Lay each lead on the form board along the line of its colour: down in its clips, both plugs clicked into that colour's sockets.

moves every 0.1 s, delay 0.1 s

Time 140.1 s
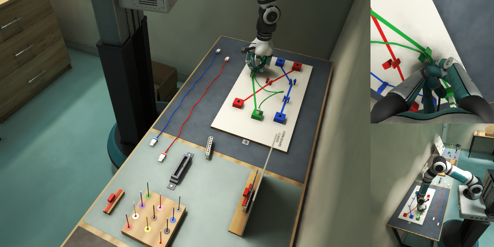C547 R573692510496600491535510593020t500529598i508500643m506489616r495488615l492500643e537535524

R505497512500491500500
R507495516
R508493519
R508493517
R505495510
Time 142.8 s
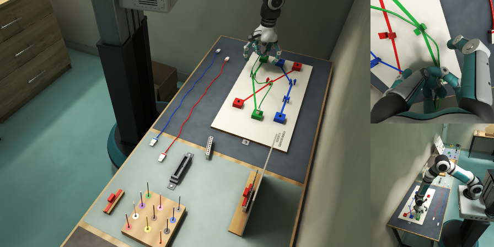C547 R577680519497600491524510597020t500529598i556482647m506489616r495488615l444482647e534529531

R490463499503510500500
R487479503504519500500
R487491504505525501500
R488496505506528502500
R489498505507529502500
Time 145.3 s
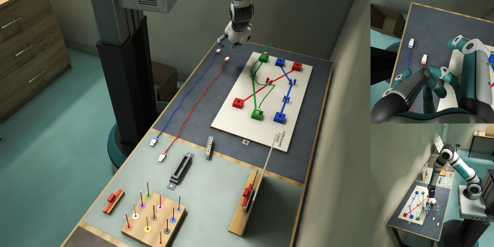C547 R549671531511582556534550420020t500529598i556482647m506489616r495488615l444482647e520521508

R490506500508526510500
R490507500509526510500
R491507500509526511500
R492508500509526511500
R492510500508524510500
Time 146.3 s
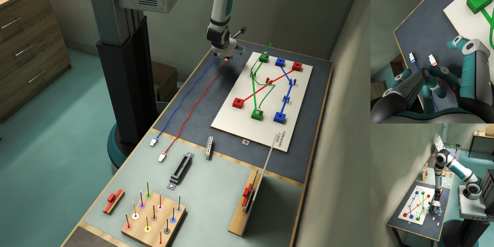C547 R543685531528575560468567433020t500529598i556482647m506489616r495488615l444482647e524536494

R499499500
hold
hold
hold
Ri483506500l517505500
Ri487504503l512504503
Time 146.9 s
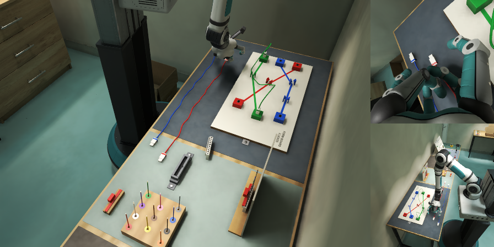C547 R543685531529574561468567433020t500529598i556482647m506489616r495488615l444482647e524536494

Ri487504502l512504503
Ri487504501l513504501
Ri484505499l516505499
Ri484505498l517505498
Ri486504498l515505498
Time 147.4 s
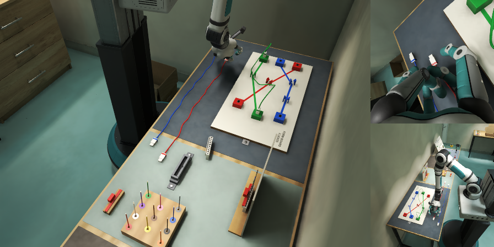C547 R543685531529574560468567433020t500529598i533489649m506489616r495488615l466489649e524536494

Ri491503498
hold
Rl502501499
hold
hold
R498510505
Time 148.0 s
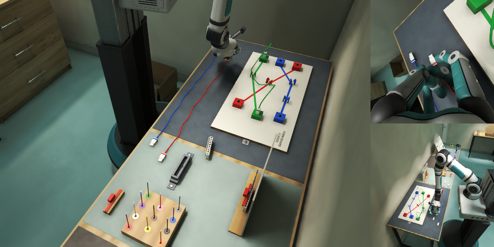C547 R543685531529574560468567433020t500529598i522493647m506489616r495488615l479493647e524536494

R497520510
R498521508
R498517503
R498513500
R499509500
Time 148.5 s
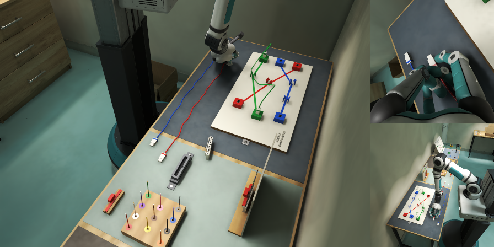C547 R542693534529574561468567433020t500529598i521493646m506489616r495488615l479493646e528545493

R499504500
hold
hold
hold
Ri489504499l512504498
Ri484505495l516505495
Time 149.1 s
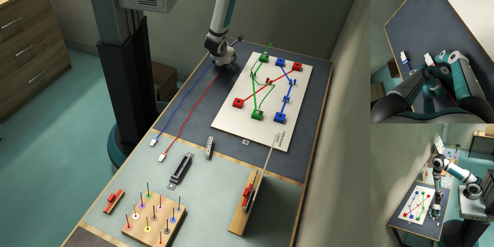C547 R542696534529574561468567433020t500529598i521493646m506489616r495488615l479493646e529548492

Ri484505493l516505493
Ri481506489l518506489
Ri480505487l519505487
Rl519504488
R499500500i481503488l519502488
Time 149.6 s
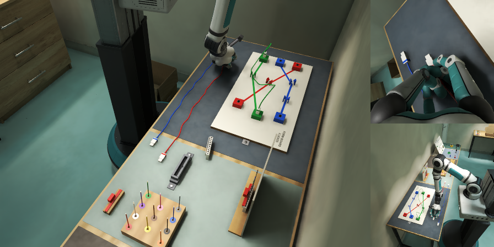C547 R542695534529574561468567433020t500529598i513498645m506489616r495488615l487498645e529548492

Rl519502489
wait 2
R502492504496492500500
R505484509492484500500
R506481512490482499500
R506482512491482498500
R507484512491482498500
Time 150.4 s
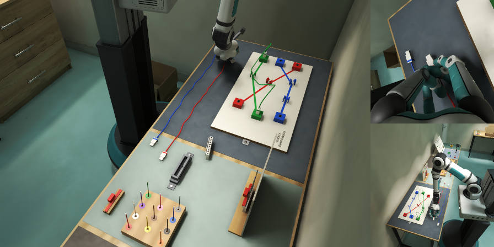C547 R544690537518580557482560422020t500529598i514499645m506489616r495488615l487499645e530539502

R509486513491482498500
R510489514491482497500
R511491515491482497500
R512492515491483497500
R513493515491483496500
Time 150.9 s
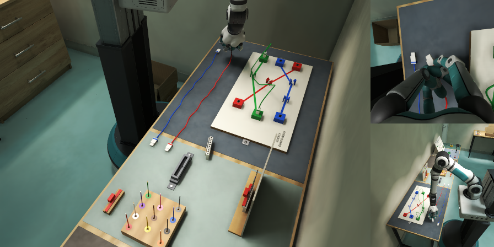C547 R549684544504589546513545412020t500529598i514499645m506489616r495488615l487499645e531528519

R514494515491483495500
R515494514490483494500
R517492512490484492500
R520489509490485491500
R524487503489487490500
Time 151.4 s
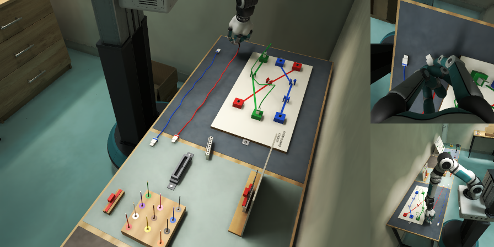C547 R558680552502596528548524416020t500529598i513500645m506489616r495488615l487498645e529522537

R527486497489488489500
R527486491488490488500
R526485486488491487500
R523486485489493489500
R519490485491494491500
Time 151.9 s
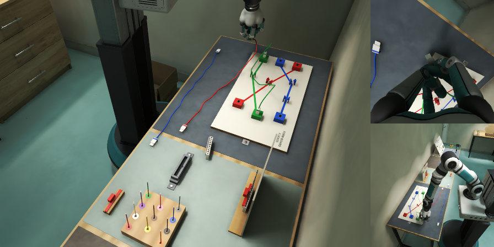C547 R574673548520598509566493425020t500529598i513502645m506489616r495488615l490497644e524517542

R518491487491494491500
R518492487491495492500
R519492487491495493500
R519493485490495493500
R524493482487495492500
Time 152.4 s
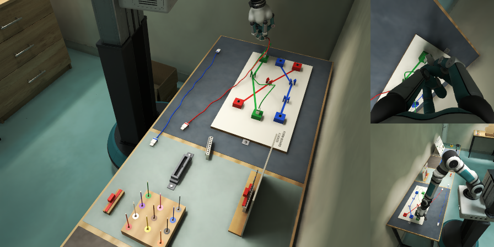C547 R584669542533594497571474434020t500529598i513502645m506489616r495488615l490497644e523516542

R529494480485494491500
R533496477484493490500
R535499475484493489500
R537500474485493487500
R537501473487494486500
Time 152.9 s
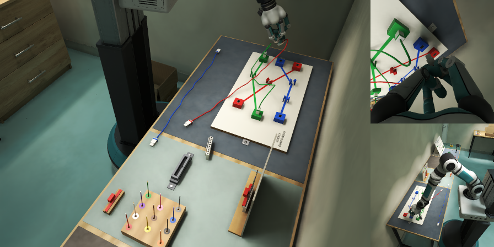C547 R601667530550584478571446454020t500529598i513502645m506489616r495488615l490497644e528521542

R533508476490495488500
R526517481493495491500
R515524488497497494500
R505528494499499497500
R500520499
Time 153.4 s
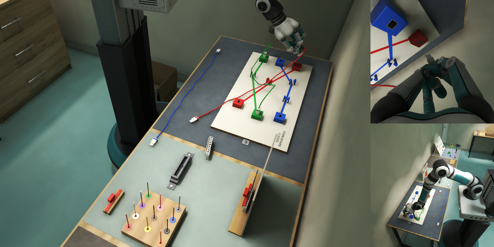C547 R618675518567569471562427471020t500529598i513502645m506489616r495488615l490497644e540538538

R498508500
hold
hold
hold
hold
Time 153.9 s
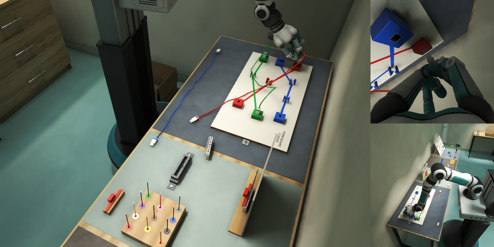C547 R618679518567568470562427471020t500529598i513502645m506489616r495488615l490497644e541540538

R497497498506506502500
R495496496511511504500
R494495495514513505500
R493495495514513505500
R493495495514513504500
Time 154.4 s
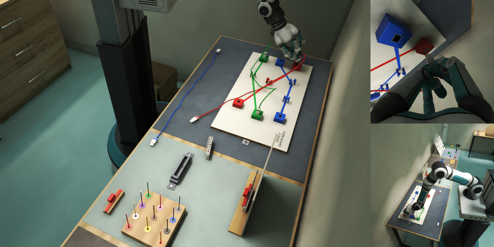C547 R616678517558577473560437450020t500529598i513502645m506489616r495488615l490497644e539536536

R494495496514513503500
R494496496514513503500
R495497495515513503500
R494497495515513503500
R493498495514513503500
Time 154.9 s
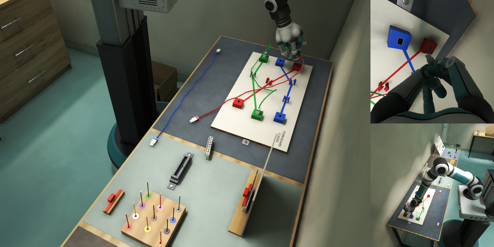C547 R614677516548586481549456425020t500529598i513502645m506489616r495488615l490497644e537533532

R493498495514513503500
R494499495514512502500
R496499496510508501500
R497499498506505501500
R496499498504504501500
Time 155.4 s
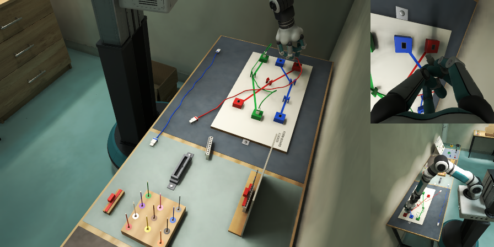C547 R611676514541591493531479407020t500529598i513502645m506489616r495488615l490497644e535531527

R496500498503503502500
R497500498503503502500
R498499498503503502500
R497499498503503502500
R497499498503503501500
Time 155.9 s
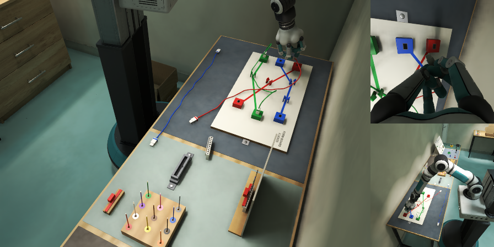C547 R610676513538592497526486404020t500529598i513502645m506489616r495488615l490497644e534531525

R496500497506506502500
R495500496511511503500
R494501495513513504500
R494501495514513505500
R494501495514513505500
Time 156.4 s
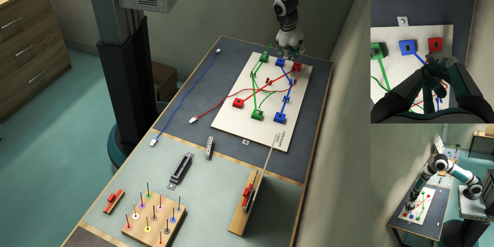C547 R608677512534594505512501401020t500529598i513502645m506489616r495488615l490497644e534532522

R494501495514513504500
R494502496514512504500
R494501495514512503500
R494501495515512503500
R494502496515512503500
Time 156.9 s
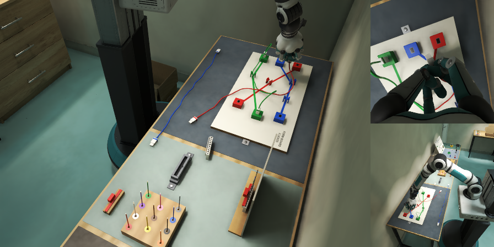C547 R606678510529593522487527405020t500529598i513502645m506489616r495488615l490497644e534535515

R494502496515512503500
R494502496515512502500
R494503495516512502500
R495503496516512502500
R495506496513510502500
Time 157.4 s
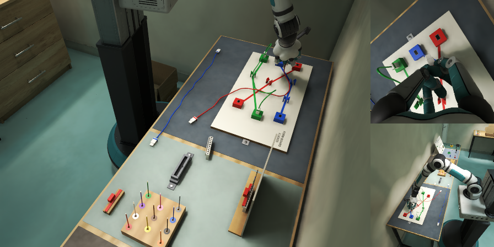C547 R603680508532584543462553424020t500529598i513502645m506489616r495488615l490497644e533542504

R494510496510507501500
R495516498506504501500
R497520499502502500500
R498518500
R499513500
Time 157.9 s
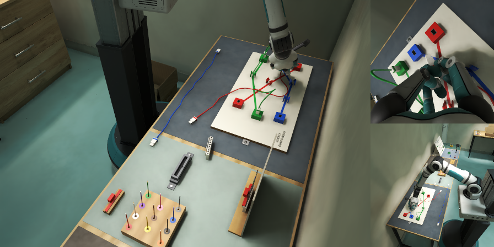C547 R601687507535579551454562436020t500529598i513502645m506489616r495488615l490497644e535549500

R499507500
hold
hold
hold
Ri507497499l493497499
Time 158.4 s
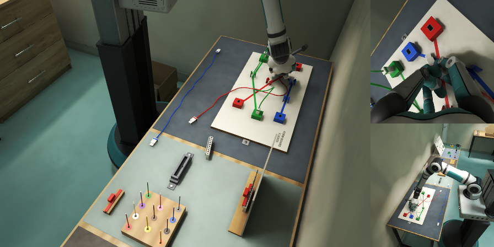C547 R601691507535579550454561436020t500529598i513501645m506489616r495488615l490497644e536552499

Ri510497500l490497500
Ri510497500l490497500
Ri511496500l490497499
Ri504496501l493498501
Ri500496502l497499503
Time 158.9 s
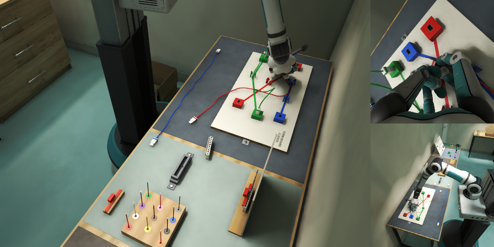C547 R601691507535579550454561436020t500529598i524497644m506489616r495488615l480494642e536552499

Ri497497502
Rl501500502
Rl502500501
hold
Ri499500501
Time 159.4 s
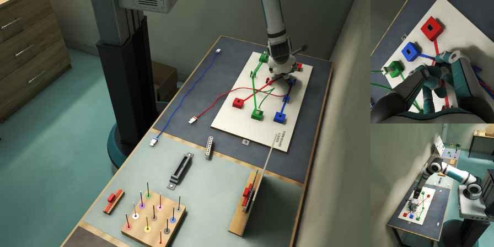C547 R601691507535579550454561436020t500529598i522493646m506489616r495488615l479493646e536552499

hold
R499498500501498500500
R500494500502489498500
R501490499504479497500
R502489498504474497500
R504489497502473498500
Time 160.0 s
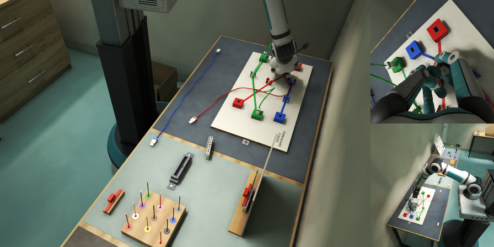C547 R601688508528576558467564431020t500529598i521493647m506489616r495488615l479493646e536555498

R507492497500472499500
R509494497498473500500
R510496497496473501500
R510496498495475501500
R505498499497485501500
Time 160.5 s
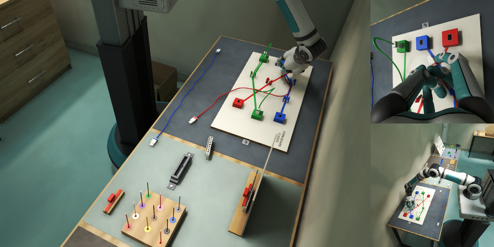C547 R605685506493578563510563423020t500529598i521493647m506489616r495488615l479493646e541570501

R501499500
hold
R499499500500500500500
R499499500
R498500501
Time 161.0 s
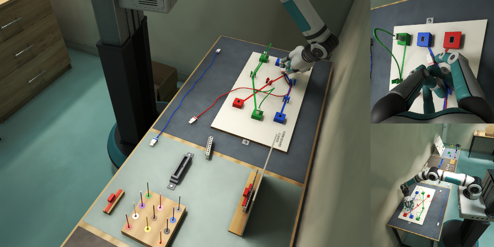C547 R606684505487579560516562423020t500529598i521493647m506489616r495488615l479493646e542572502

R495507503
R492513506500499499500
R493515505
R496512502
R498509500
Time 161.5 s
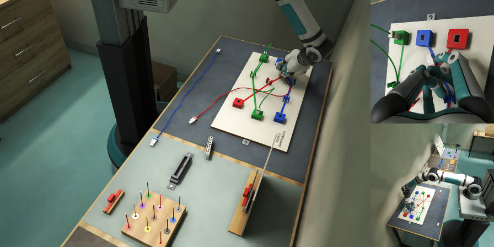C547 R604690507487579560517562423020t500529598i521493647m506489616r495488615l479493646e542573502

R499507500
R499504500
hold
hold
Ri490503500l510503500
Ri483505494l515505495
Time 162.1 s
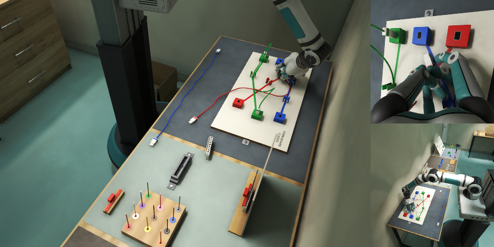C547 R604693507487579560517562423020t500529598i520494647m506489616r495488615l480493647e542576502

Ri482506491l516505493
Ri480507486l519506489
Ri480507486l520505487
Ri480505486
Ri479503486
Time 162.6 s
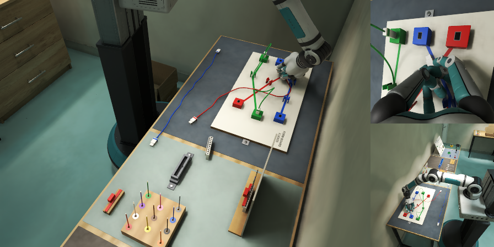C547 R604693507487579560517562423020t500529598i513498645m506489616r495488615l487498645e542576502

hold
hold
R499492500494499492500
R498484501489498485500
R498480502486496482500
R498481502484495482500
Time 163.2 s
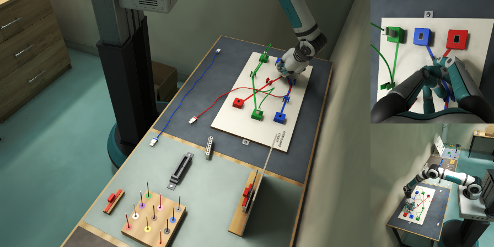C547 R604688507500587549529547417020t500529598i513499645m506489616r495488615l486500645e540558505

R499481502483494484500
R500482503483493485500
R502485504482491485500
R503486505482491486500
R505487506482490488500
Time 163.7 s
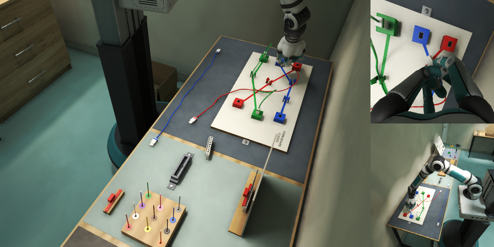C547 R605680508521595523549511413020t500529598i512499645m506489616r495488615l486500645e536540513

R506489507481490489500
R507491508480489489500
R508491508481489489500
R508492508481489490500
R507493507480490490500
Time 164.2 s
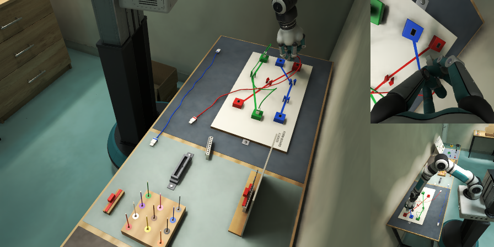C547 R610675512539592495563470428020t500529598i512499645m506489616r495488615l486500645e534531524

R506493507480490491500
R506492507480489491500
R507493507479490492500
R508494508479491492500
R509500508481492493500
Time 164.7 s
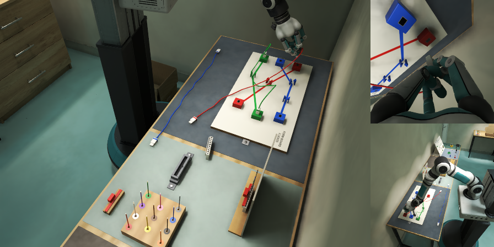C547 R616671516558576470566435464020t500529598i512499645m506489616r495488615l486500645e536531537

R509507508485493495500
R506517505491496497500
R503524502
R500519500
hold
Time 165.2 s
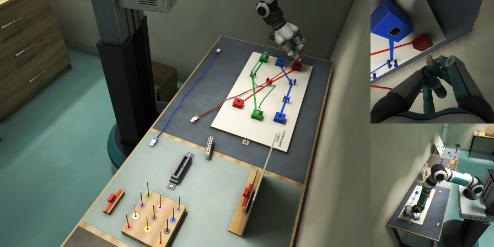C547 R619680518564568463565427478020t500529598i512499645m506489616r495488615l486500645e542542541

hold
hold
R497504500502503499500
R496508501505506498500
R497508501
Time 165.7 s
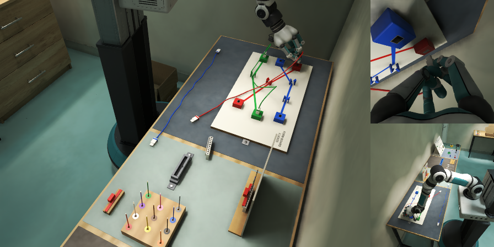C547 R618682519563568463563427473020t500529598i512499645m506489616r495488615l486500645e543544541

R498505500
R499504499
R499503499
R500501498
R500501498
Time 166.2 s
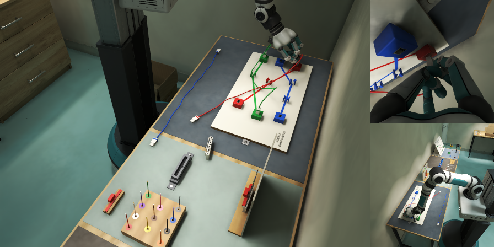C547 R618684519563568463562427472020t500529598i512500644m506489616r495488615l486501644e544546541

R501501497
R500501497
R499502499
R497503501
R497505501
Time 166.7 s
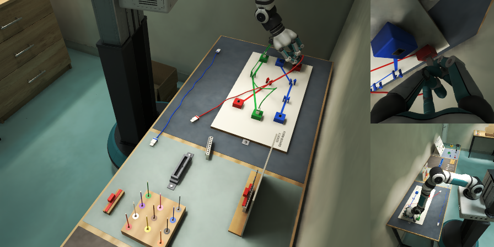C547 R619685518563568463562427472020t500529598i512500644m506489616r495488615l486502644e544546541

R497506501
R497507501
R497507500
R498506499
hold
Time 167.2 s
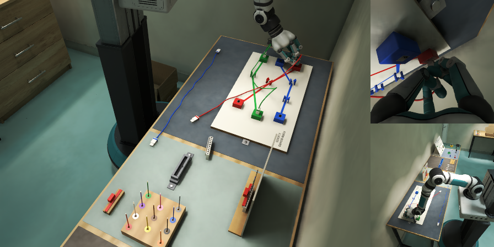C547 R618686519564567463561426472020t500529598i512503643m506489616r495488615l486506643e545548541

R499501499
R500497499
R500497498
hold
hold
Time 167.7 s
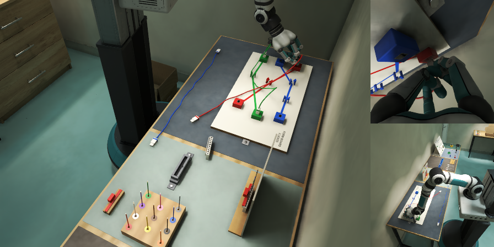C547 R618686518563568463562427472020t500529598i512501644m506489616r495488615l486504644e544547541

hold
Ri510497500l490497500
hold
Ri510497500l490497500
R499499500i510495499l489495500
Ri505495502l497494502
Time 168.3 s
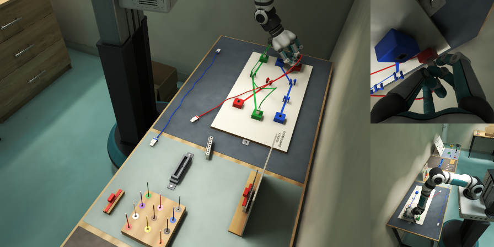C547 R618686518563568463562427472020t500529598i522498643m506489616r495488615l476500643e544547541

Ri501496503l501494503
Ri498498503l504496503
Ri496499501l504498501
Ri497500501
Ri498500501
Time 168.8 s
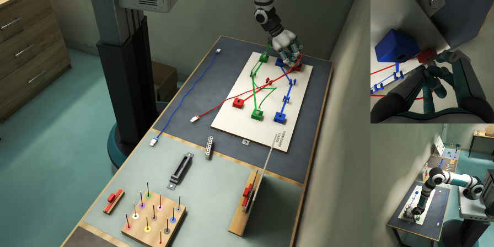C547 R618686518563568463562427472020t500529598i522493646m506489616r495488615l478494646e544547541

hold
hold
R499495499l501500501
R500491498
R501489498500501500500
R501489498
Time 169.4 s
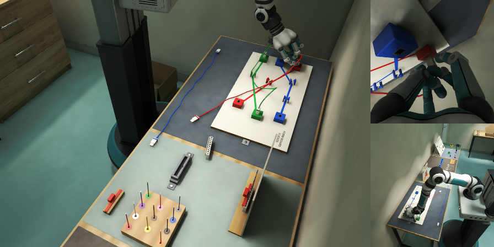C547 R619684518563568463562427472020t500529598i521494647m506489616r495488615l479493647e544546541

R500490499
R500490499
R500493499
hold
hold
